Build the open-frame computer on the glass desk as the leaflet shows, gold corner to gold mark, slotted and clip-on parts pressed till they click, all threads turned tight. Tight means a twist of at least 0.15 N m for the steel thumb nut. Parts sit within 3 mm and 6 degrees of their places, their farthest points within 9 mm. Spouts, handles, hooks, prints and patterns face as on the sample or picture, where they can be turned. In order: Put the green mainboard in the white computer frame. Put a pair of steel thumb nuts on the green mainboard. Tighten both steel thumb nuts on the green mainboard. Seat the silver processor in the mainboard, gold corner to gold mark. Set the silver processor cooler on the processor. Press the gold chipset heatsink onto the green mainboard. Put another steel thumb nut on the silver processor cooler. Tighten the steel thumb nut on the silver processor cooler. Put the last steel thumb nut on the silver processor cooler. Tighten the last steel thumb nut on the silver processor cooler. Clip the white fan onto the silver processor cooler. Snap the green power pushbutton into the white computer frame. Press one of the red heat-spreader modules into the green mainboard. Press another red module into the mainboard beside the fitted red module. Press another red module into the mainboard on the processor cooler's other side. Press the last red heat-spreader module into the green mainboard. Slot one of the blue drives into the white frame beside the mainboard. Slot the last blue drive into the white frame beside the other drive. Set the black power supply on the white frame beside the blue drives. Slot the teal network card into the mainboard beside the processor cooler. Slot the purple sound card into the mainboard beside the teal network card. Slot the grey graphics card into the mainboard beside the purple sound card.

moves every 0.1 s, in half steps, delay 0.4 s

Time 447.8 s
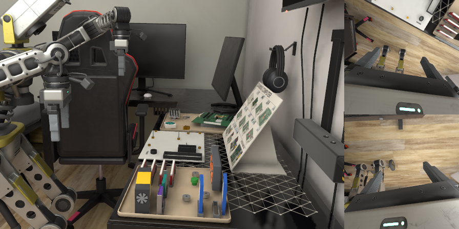C515 R427570459500600500511500401110e365540431 L455540561500600500512500401110e416496621

hold
R500496500 L500496500
R500486500e500486500 L500486500e500486500
R500472500e500470500 L500472500e500470500
R500460500e500460500 L500460500e500460500
R500450500e502458500 L500450500e498456498
R500450500e504456500 L500450500e498456498
R500456500e502458500 L500456500e500458500
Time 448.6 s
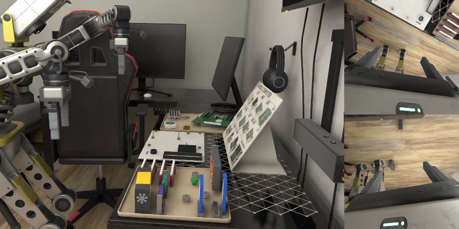C515 R427568459500600500511500401110e365539431 L455538561500600500512500401110e416495621

R500458500e500458500 L500458500e500458500
R500458500e500458500 L500458500e500458500
R500460500e500458500 L500460500e500460500
R500462500e500460500 L500462500e500460500
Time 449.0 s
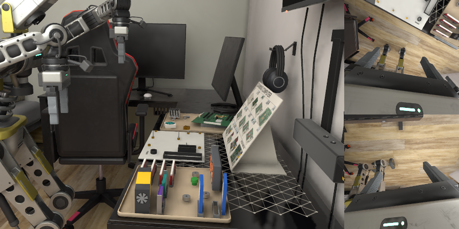C515 R427557459500600500511500401110e366530431 L455528562500600500512500401110e415486621

R500462500e500462500 L500462500e500462500
R500462500e500462500 L500462500e500462500
R500464500e500462500 L500464500e502462500
R500462500e498460500 L500462500e502460500
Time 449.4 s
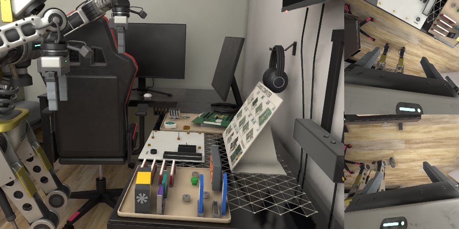C515 R427548459500600500511500401110e366521431 L455519562500600500512500401110e415477621

R500466500e496460500 L500466500e502460502
R500478500e496468500 L500478500e502470502
R500492500 L500492500
hold
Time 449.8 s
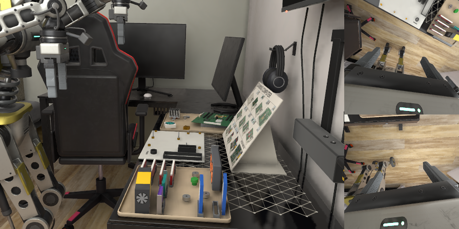C515 R427540459500600500511500401110e366512431 L455510562500600500512500401110e415469621

hold
hold
hold
B502500501
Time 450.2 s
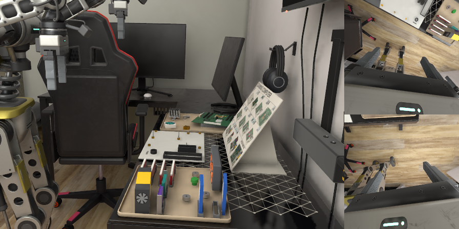C515 R427536459500600500511500401110e365506431 L455507562500600500512500401110e416463621

B511500503
B526500508
B540500513
B548501516
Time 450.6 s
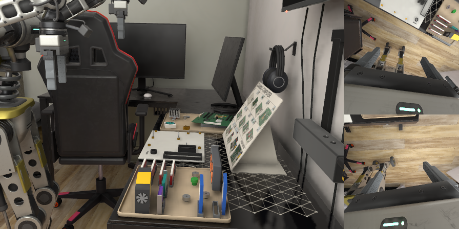C515 R427536459500600500511500401110e365506431 L455506562500600500512500401110e416463621

B547501515
B537501512
B521500507
B509500502
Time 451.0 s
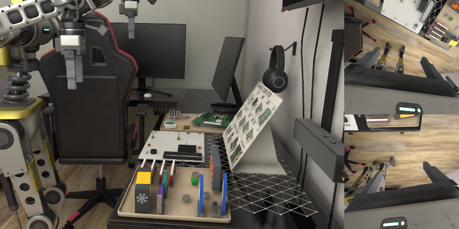C515 R442536463500600500514500401110e378506433 L467506566500600500515500401110e424463624

B512500499
B526500499
B542500500
B553500500
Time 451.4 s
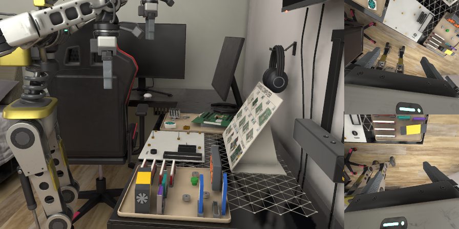C515 R459536468500600500517500401110e398506437 L481507572500600500518500402110e438463629

B559500500
B559500500
B555500500
B547500500
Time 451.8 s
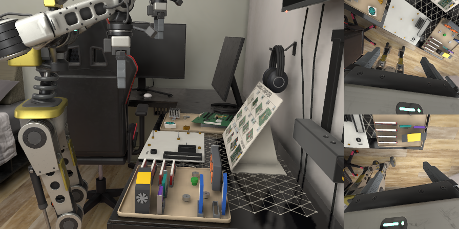C515 R471536470500600500517500401110e408506438 L493506574500600500517500402110e448463631

B535500500
B520500500
B507500497
B505500485
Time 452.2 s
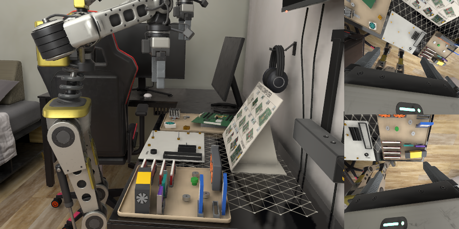C515 R496536474500600500517500401110e433506442 L518507578500600500517500402110e472463635

B510499467
R500502498 B517499451
L506502496 B521499443
B522499442
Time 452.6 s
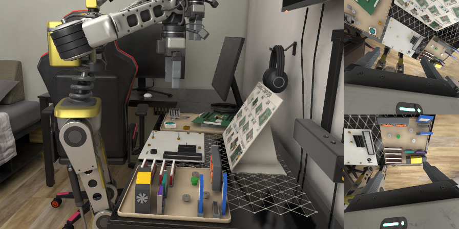C515 R503536475500600500516500401110e443506444 L525506578500600500517500401110e483463636

B519499450
B513500465
B506500484
R500498502 L498500504
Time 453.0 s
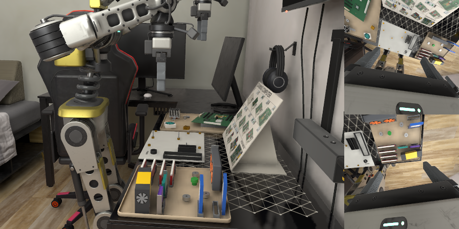C515 R495536463500600500502500400110e432506442 L532506562500600500502500400110e497463627

hold
L500500502
hold
hold
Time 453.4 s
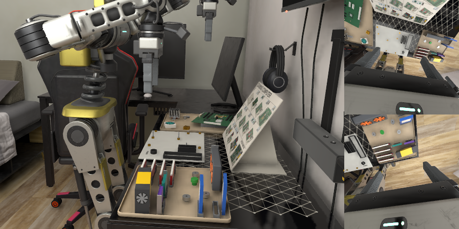C515 R490536457500600500493500400110e424506442 L536506553500600500493500400110e508463618

R494508498500492500460 L503512514500494500460
R486520495500480500460e484522505 L508526531500484500460
R472538492500464500460 L516548555500472500460
R461556489500446500467 L523566574500462500460
R447576484500428500500 L526576588500456500460
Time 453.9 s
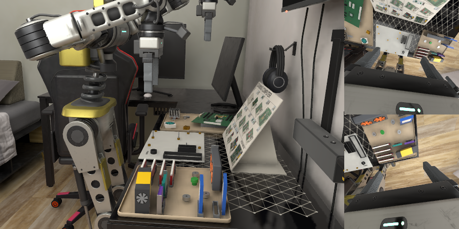C515 R490536458500600500493500400110e424506442 L536506553500600500494500400110e508463619

R437588480500414500500 L526578592500452500489
R431594477500406500500e412538548 L524580592500452500500e497526578
R431596477500404500500e420542557 L524578590500454500500e493526572
R443592484498406500500e440556558 L526578592500454500500e491530568
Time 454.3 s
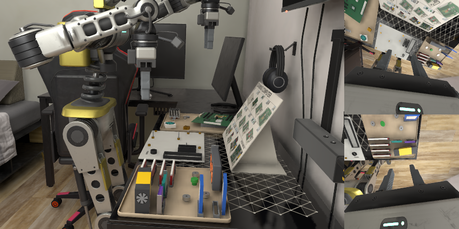C515 R484544456500600500519500402037e417513444 L539516564500600500513500401037e510466630

R462588493498406500500e462558553 L528580592500454500500e488534561
R491578511500410500500e488534525 L527582594500454500500
R520566527500418500500e514524505 L528580592500452500500
R553552544500426500500e546514477 L528582592500452500500
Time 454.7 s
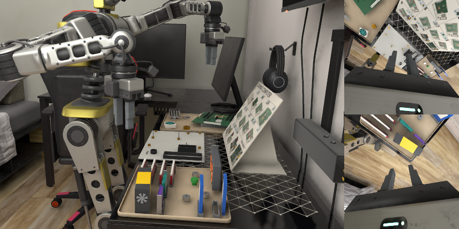C515 R470564451500600501575500434037e400523454 L544533584500600500546500411026e510472647

R580542556500432500500e574496451 L528580592500454500500
R584534558500440500500 L524574584500458500500
R578528556500448500500 L521564574500462500500
R573526551500452498500 L519558568500466500500
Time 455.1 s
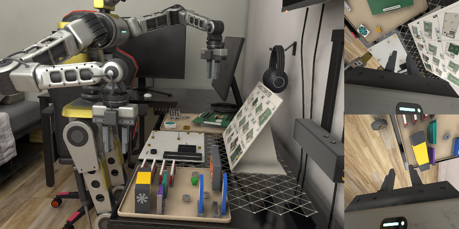C515 R468581453500600500600500494037e396532461 L550551604500600500574500433026e507480660

R567522545500458498500e588486472 L518552561502470500500
R559520540502464500500e570528499 L516548557502472500500
R557520538502464500500e559554516 L516546553500472498500
R569526549502456498500e568570531 L518554563500466498500
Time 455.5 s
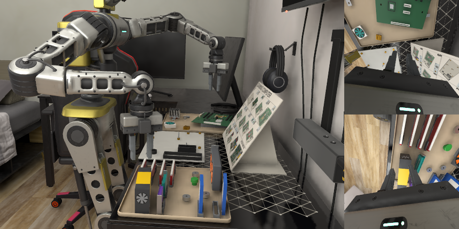C515 R484589465499600500592501539037e414528450 L555567622500600499592500460026e504488668

R586530558500446498500e585576544 L523568578500460500500
R592534565500444500500 L526576586500458500500
R588536562500444500500 L526576586500458500500
R575534551500452498500 L519560570500464500500
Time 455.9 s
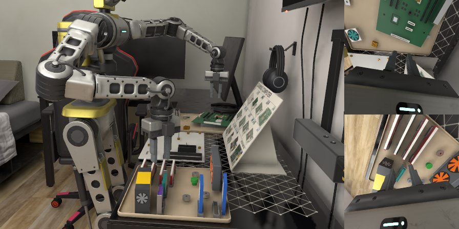C515 R497594474499600500576501565037e431532448 L558578635500600500598500481026e503493671

R557532538500464498500 L513542547500474498500
R536526525500478498500 L508522527500486498500
R517518513500488498500 L503508510
R508510505
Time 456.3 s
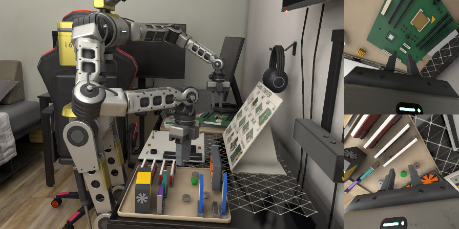C515 R516602487499600500545501590037e450547459 L563593653499600500599501512026e503503671

hold
hold
hold
L500506500
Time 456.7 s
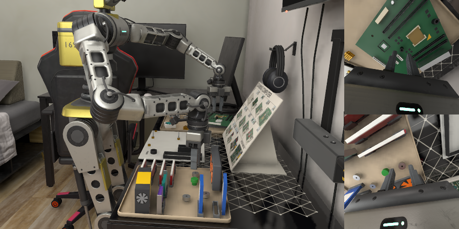C515 R525607493500600500526500596037e458550465 L565599660500600500597500525026e503508670

L500516502
L502530502
L502540500502498500500
L500542500
L500536500500500500500
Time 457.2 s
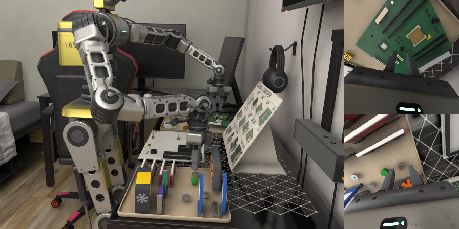C515 R525608493500600500526500597037e459550465 L565600660500600500597500524026e503508670

L500524500
L500514500
hold
hold
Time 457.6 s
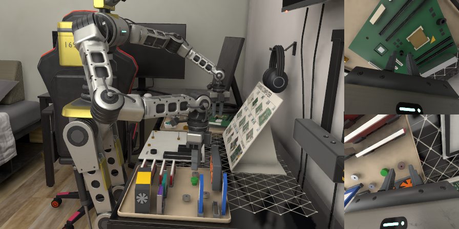C515 R525608493500600500526500596037e459550465 L565607660500600501597500525026e505513667

L500498500500500500474
hold
hold
hold
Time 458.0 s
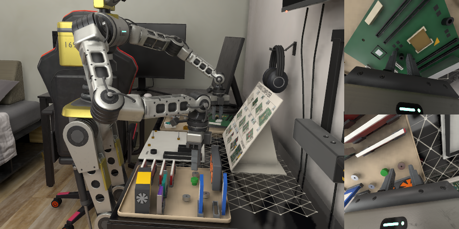C515 R525608493500600500526500596037e459550465 L565611660500600500597500525026e505516665

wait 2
L500490500
L500476500
L496452496500496498500
L487438487500490498500
L470446468500478500500
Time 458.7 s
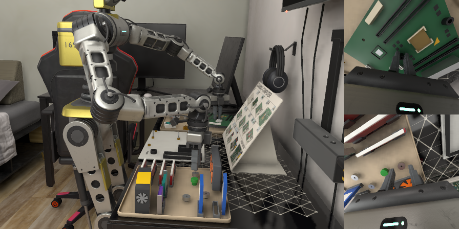C515 R525608493500600500526500596037e459550465 L565611660500600500597500525012e505516665

L451468450500466500500
L438484438500456500500
L433492431500450500500e482490523
L429496427500448500500e483500519
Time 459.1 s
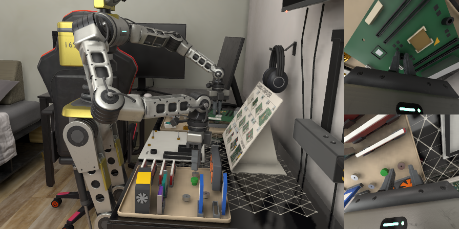C515 R525608493500600500526500596037e459550465 L564602659500600500596500528012e503509670

Re498498502 L429498427500448500500
L429496427498448500500
L427500425500448502500
L435496423500446500500
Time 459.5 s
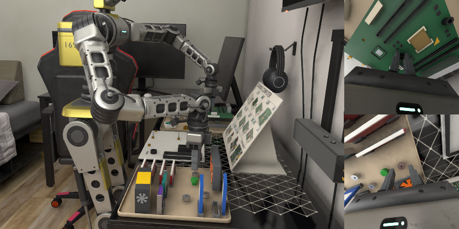C515 R525608493500600500526500596037e459551465 L552598647500600501583499556012e499503676

L437498421500446500500
L446496418500442500500e528502466
L454496413500440502500
L458496409500438500500
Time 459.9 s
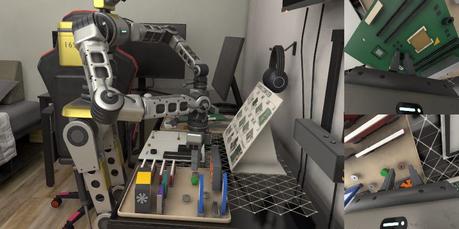C515 R525608493500600500526500596037e458550465 L537598631500600500556500583012e498503677

L458498407500436500500
L460496407500436500500
L462498409500438502500
L467508422500448500500e525528436
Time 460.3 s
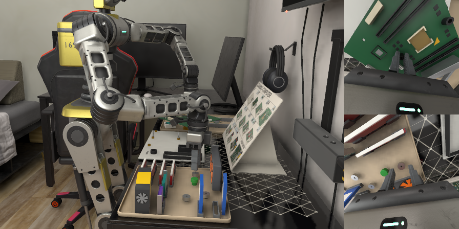C515 R525608493500600500526500596037e459551465 L525597613500600500516500599012e504504670

L474516438500458500500e518524445
L485520463500474500500
L493518485
L498512498500498500500
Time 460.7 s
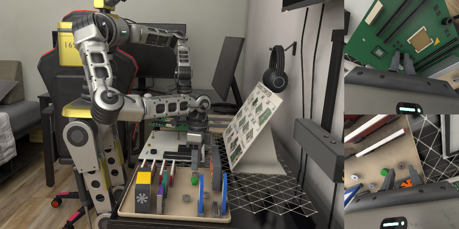C515 R525608493500600500526500596037e459551465 L517597593500600500470500595012e511510657

hold
L500498500502498502500
hold
hold
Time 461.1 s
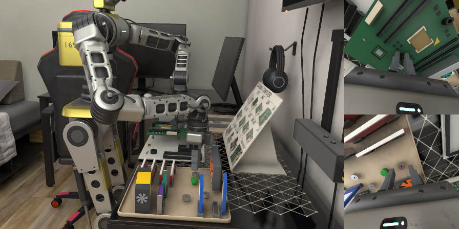C515 R525608493500600500526500596037e459550465 L513602583500600500451500587012e513515649

L500502502
L498508502
L498510502
L500510500
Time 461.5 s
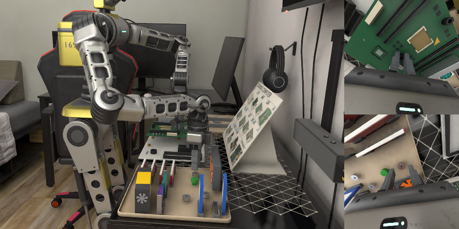C515 R525608493500600500526500596037e458551465 L513602583500600500450500586012e513516648

L500512500
L500514500
L500516500
L500518500
